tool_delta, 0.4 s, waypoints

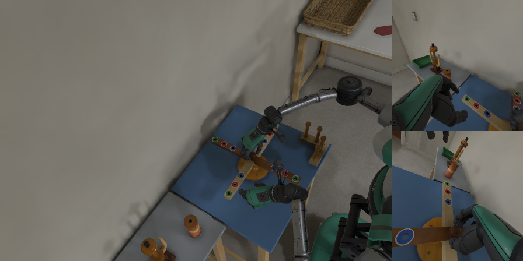R 66 1281 790, 1 100 1, -91 1 -41, 31, tips 15 23 124, 24 70 126, 6 69 125, -10 40 65, -22 40 56. L 32 1168 571, -21 77 61, 94 0 33, 28, tips 16 -17 125, 16 -77 126, 7 -43 74, -10 -40 66, -21 -39 59. Base. Camera 1401, -12 80 59, 99 15 0

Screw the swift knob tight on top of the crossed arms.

R501501500499501410490t500505500i500494500m500495500r500500501l501499504 L500500500500500500501t500500500i500500500m499500500r500500499l500500500 B500500500
